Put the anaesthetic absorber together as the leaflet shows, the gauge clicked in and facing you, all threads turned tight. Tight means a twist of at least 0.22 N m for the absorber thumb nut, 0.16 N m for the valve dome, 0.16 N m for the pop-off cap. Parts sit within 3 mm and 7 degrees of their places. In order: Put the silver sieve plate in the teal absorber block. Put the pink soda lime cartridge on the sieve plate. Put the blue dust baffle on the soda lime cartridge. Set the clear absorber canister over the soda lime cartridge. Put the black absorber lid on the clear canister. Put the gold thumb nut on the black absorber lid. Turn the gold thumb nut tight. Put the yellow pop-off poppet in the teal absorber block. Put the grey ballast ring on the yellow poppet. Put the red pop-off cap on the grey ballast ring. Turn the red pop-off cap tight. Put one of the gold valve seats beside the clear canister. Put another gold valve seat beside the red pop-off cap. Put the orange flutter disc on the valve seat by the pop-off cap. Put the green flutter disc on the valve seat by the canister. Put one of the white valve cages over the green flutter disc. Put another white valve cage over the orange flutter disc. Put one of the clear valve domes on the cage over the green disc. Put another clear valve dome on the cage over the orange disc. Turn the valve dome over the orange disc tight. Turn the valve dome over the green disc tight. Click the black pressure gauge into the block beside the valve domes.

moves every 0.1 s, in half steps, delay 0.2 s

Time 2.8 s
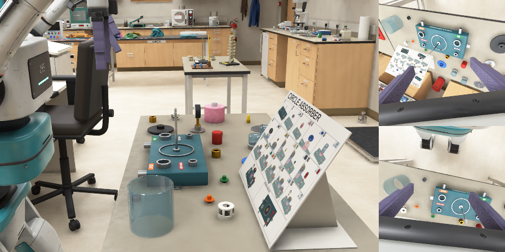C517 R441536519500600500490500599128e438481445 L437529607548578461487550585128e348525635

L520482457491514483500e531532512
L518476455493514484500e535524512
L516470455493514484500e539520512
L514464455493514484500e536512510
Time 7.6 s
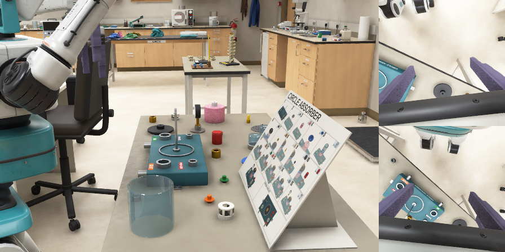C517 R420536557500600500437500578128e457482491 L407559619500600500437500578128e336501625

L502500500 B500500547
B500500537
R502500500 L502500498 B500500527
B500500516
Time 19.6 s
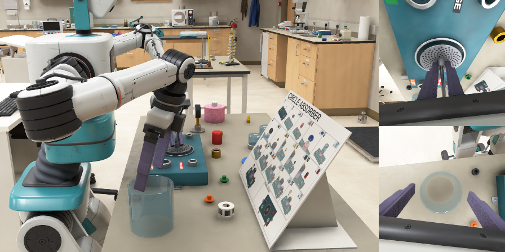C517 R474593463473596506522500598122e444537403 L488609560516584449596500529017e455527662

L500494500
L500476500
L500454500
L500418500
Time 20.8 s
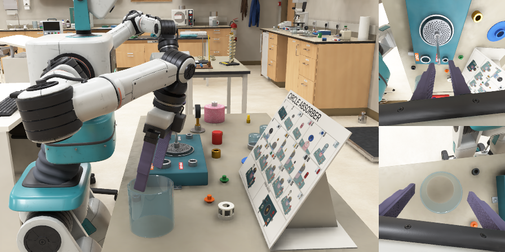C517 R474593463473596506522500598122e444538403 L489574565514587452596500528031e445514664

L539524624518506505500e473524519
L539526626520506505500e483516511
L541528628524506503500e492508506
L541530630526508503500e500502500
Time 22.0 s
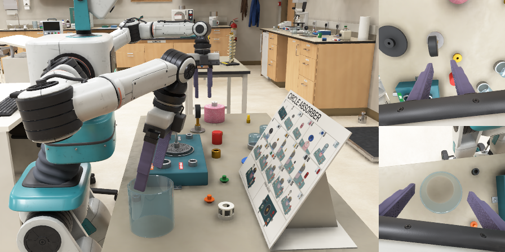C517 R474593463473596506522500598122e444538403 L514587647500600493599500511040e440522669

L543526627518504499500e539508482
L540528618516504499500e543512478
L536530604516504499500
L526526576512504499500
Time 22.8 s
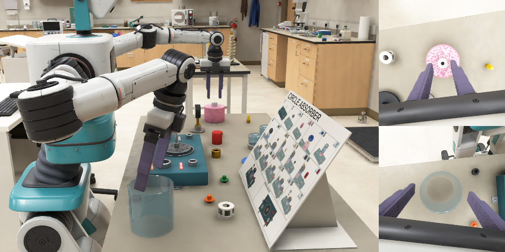C517 R474593463473596506522500598122e444538403 L527598691499599512600500504040e456528661

hold
L498518498
L498534496
L498536496
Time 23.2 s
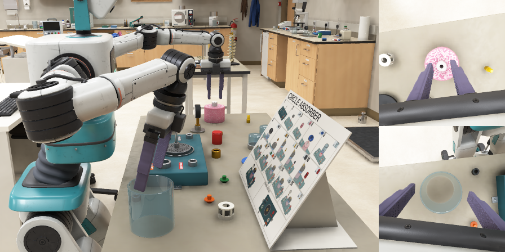C517 R474593463473596506522500598122e444538403 L528599692500599514600500504040e456528661

L500526498500500500476
L500514500
hold
hold
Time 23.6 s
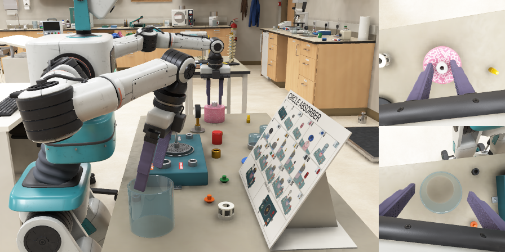C517 R474593463473596506522500598122e444538403 L527606691499599514600500504040e456531662

hold
hold
L500496500
L500480498
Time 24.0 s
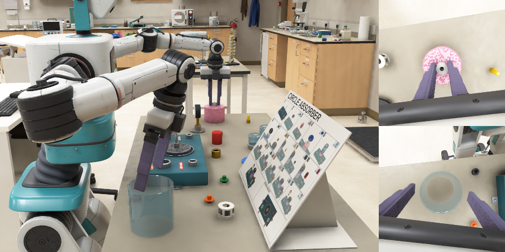C517 R474593463473596506522500598122e444538403 L527606691499599514600500504025e456531662

L500454494
L499418478e492462500
L498394458e488448497
L498396432e484450497
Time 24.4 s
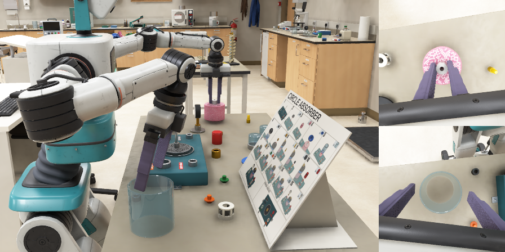C517 R474593464473596506522500598122e444538403 L527602691499599514600500504026e455529662

L495414410e486454495
L494432396
L492444385
L490456379
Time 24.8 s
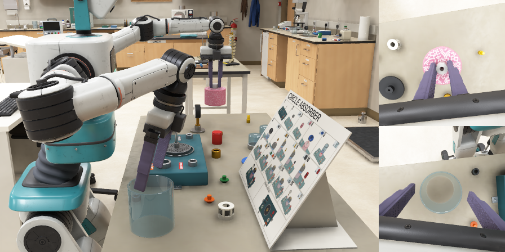C517 R474593463473596506522500598122e444537403 L527581677500599514600500504026e452518661

L491464377e509472480
L487466377e513470477
L481466377e515470475
L475466378e515470473
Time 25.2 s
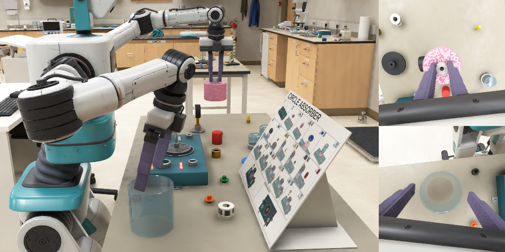C517 R474593463473596506522500598122e444538403 L525570647500599514600500504026e454511657

L468468380e516470469
L462466382e514470467
L454466383e514468465
L450466385e512466463
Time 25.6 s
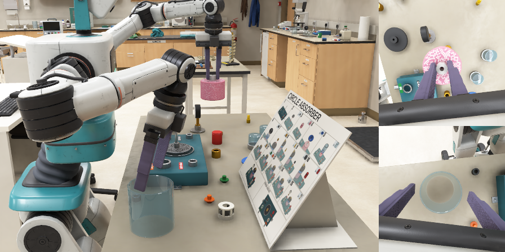C517 R474593463473596506522500598122e444537403 L520564624500599514600500504026e456505652

L446466389e512464459
L440466393e508464456
L436468394e507462452
L434474394e507462446
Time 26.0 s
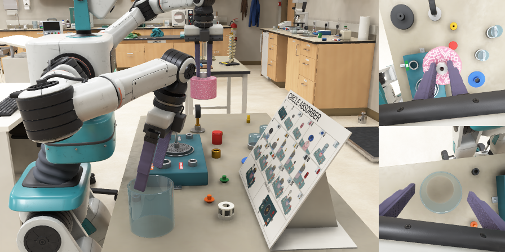C517 R474593463473596506522500598122e444537403 L510557599500599514600500504026e459498644

L434480394e509464440
L437494400e509470440
L447508415e511478447
L467518446e510492466
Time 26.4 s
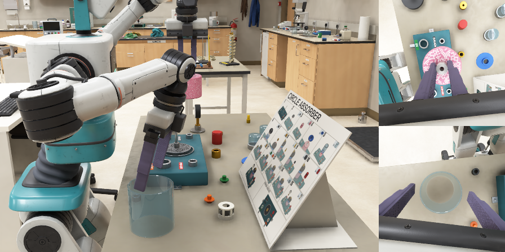C517 R474593463473596506522500598122e444537403 L495552575500599515600500504026e461490632

L485520475e507502484
L496514492e504504496
L500506498
hold
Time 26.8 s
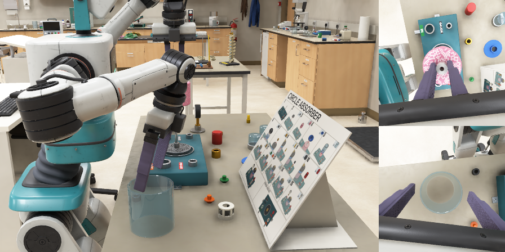C517 R474593463473596506522500598122e444538403 L487555562500599514600500504026e463487624

hold
hold
L500502500
L500508500
L500514500
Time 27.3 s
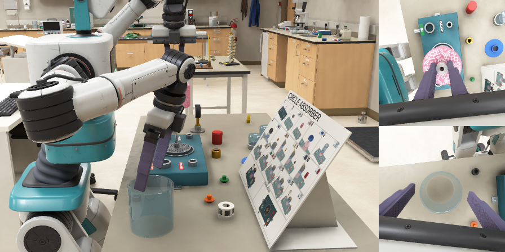C517 R474593463473596506522500598122e444538403 L487556562499599514600500504026e463487624

L498520500
L498540500
L500562500e516516501
L500582502e522522497
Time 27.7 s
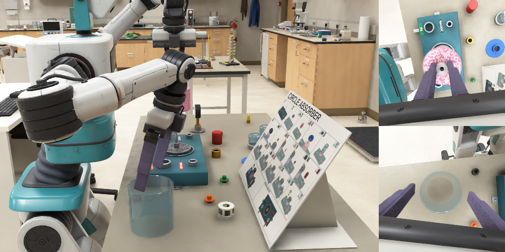C517 R474593463473596506522500598122e444538403 L487560562499599514600500504026e464489624

L500592500e526530493
L498584500e525530491
L500568500e520524493
L500550500e516518493
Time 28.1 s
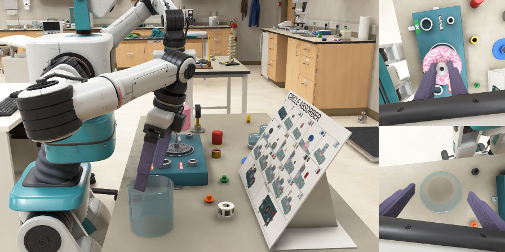C517 R474593463473596506522500598122e444538403 L487578562499599514600500504026e469494624

L500534500e512514493
L500522500e508510496
L500514500e504506496
hold
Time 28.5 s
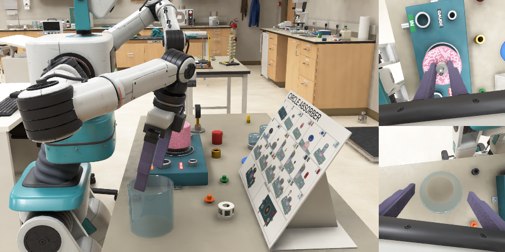C517 R474593463473596506522500598122e444537403 L487590562499599514600500504026e473498622

L498500500
hold
hold
L500502500500500500512
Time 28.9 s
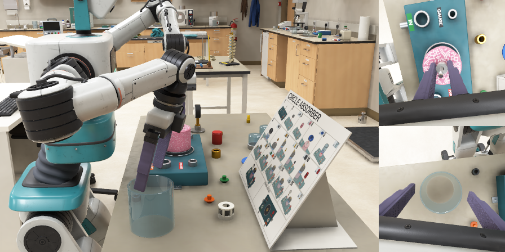C517 R474593463473596506522500598122e444538403 L487592562500599514600500504026e474499622

hold
hold
hold
hold
hold
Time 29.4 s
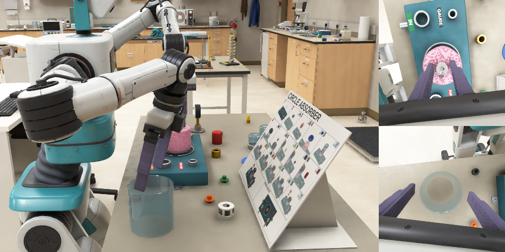C517 R474593463473596506522500598122e444538403 L487592562500599514600500504038e474499622

L500490500
L500472500
L500444500
L500414500e473468511
L506410498498498502500e473468509
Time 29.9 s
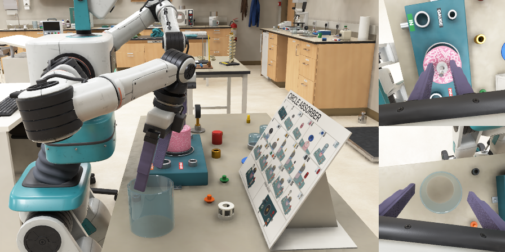C517 R474593463473596506522500598122e444538403 L487590562500599514600500504038e473498623

L520430499496496502500e482482507
L544468500496496500512
L572512500494494500500
L590544499492492500500
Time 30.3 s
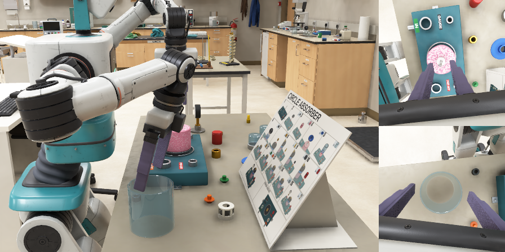C517 R474593463473596506522500598122e444537403 L489572562499599512600500505038e468493625

L596564497490490499500e534546492
L596572497488488497500e532548492
L596574497486486495500e532554494
L598574497486486495500e532560492
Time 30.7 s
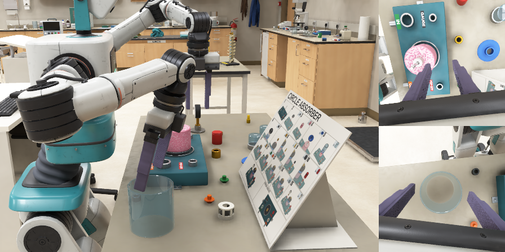C517 R474593463473596506522500598122e444538403 L507579562498600506599501511050e474501624

L598574497486488495500e531562488
L598574495486488495500e529564480
L598574497488490495500e528568469
L592572499490492493500e526568463
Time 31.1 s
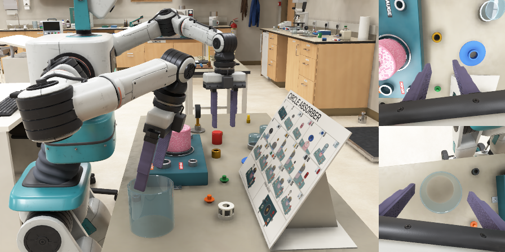C517 R474593463473596506522500598122e444537403 L529595562500600496598501521050e481514621

L582568498492492494500e520562459
L560556497494494496500
L536540498
L518524499498498496500
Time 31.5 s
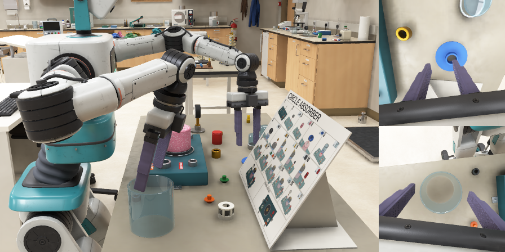C517 R474593463473596506522500598122e444538403 L549611562502599488596501528050e487529613

L508510498
hold
hold
hold
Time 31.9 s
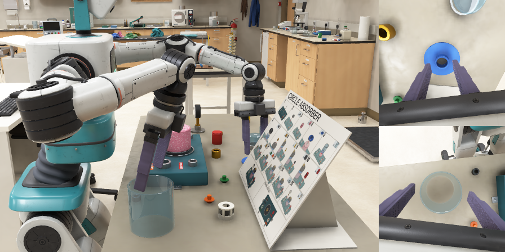C517 R474593463473596506522500598122e444538403 L554617562504599487596500530050e488534610

L502514500
L502528498
L500530498
L500522500500500500476
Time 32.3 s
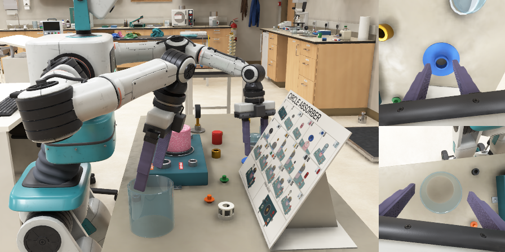C517 R474593463473596506522500598122e444538403 L554619562504599487596500530050e488535609

L500512500
hold
hold
hold
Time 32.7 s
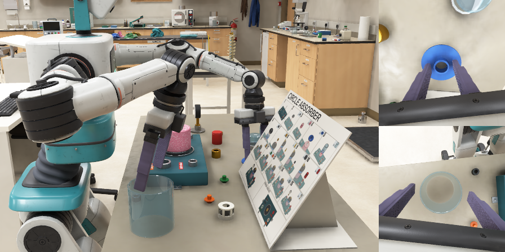C517 R474593463473596506522500598122e444538403 L554623562504599487596500530050e489538609

hold
L500496500
L500480500
L498458500
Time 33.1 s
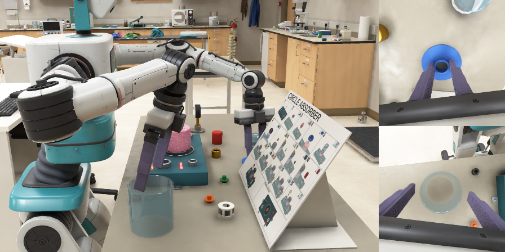C517 R474593463473596506522500598122e444538403 L554623562504599487596500530035e489538609

L490424501502500500500e497450510
L480398501504500502500e491434514
L460392500e485426527
L438400499504500502500
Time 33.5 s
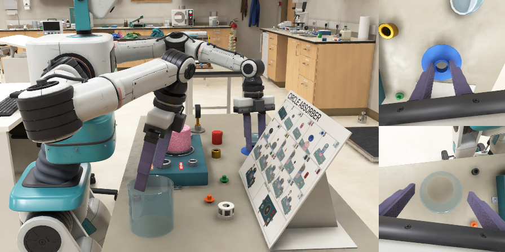C517 R474593463473596506522500598122e444538403 L553610562505599488595499530035e488532610

L418414502506500502500
L402428501506500504500
L394438500504500504500e464440542
L390442500506500504500e460440536
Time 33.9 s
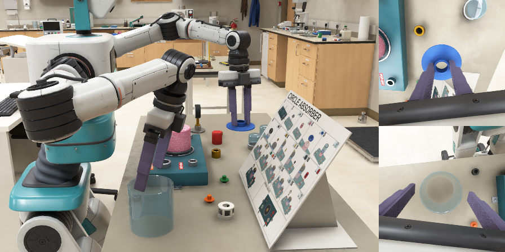C517 R474593463473596506522500598122e444537403 L538590561504600491595498530035e483516619

L390444500506500504500e460446528
L390444498504500504500e459452526
L390446498504500504500e459456522
L392452500504500504500e461460518
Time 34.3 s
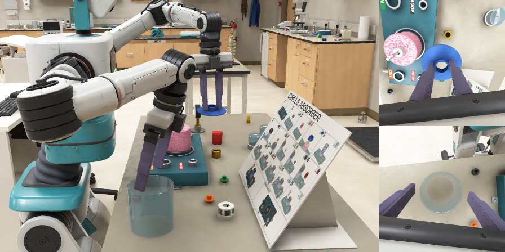C517 R474593463473596506522500598122e444537403 L514576561503600495595498530035e474502627

L406476499504500504500e471472514
L424500498e481486509
L456516500e494498506
L482522499e504504500
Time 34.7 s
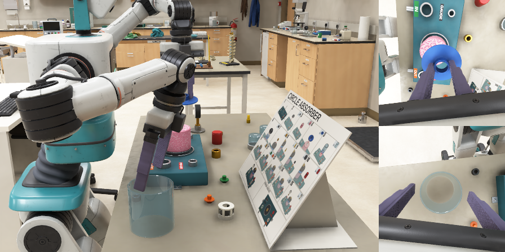C517 R474593463473596506522500598122e444537403 L492569561502600498595499530035e465494632

L494518500500500502500
L498510500
hold
hold
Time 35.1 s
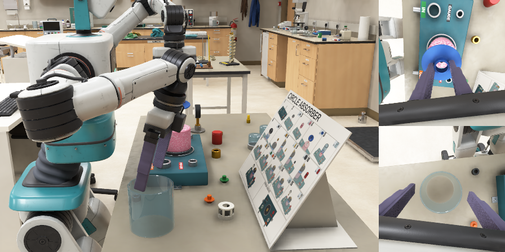C517 R474593463473596506522500598122e444537403 L488573561501600498596500530035e464493633

hold
R500514500 L502516500
R500528500 L502532500
R500540498 L500538500
R500544500 L500536500
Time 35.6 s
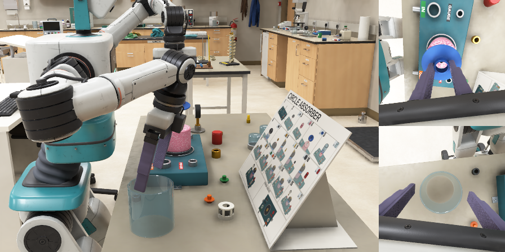C517 R474594463473596506522500598122e444538403 L488574561501600498596500530035e465494633

R500534500 L500536500
R502520500500500500477 L500536500e508508494
R502510500 L500526500
L500514502
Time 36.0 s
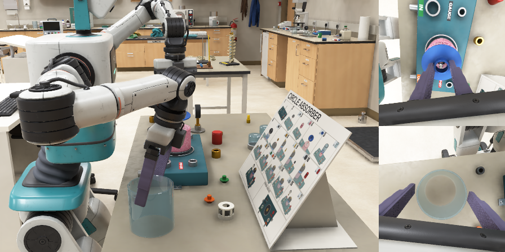C517 R474603463473596506522500598122e443539403 L488583561501600498596500530035e468498632

L500506504
L500502504
L498504502
L498506502
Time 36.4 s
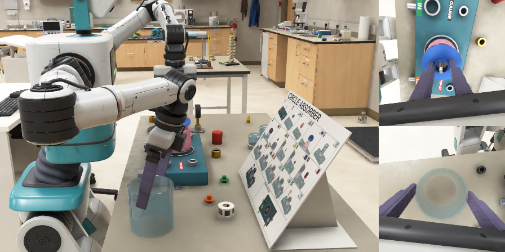C517 R474604463473596506522500598106e443539403 L488587561501600498596500530035e468498632

L500508500492500498500
L500512500484500495500
L500520500484500495500
L500526500490500497500
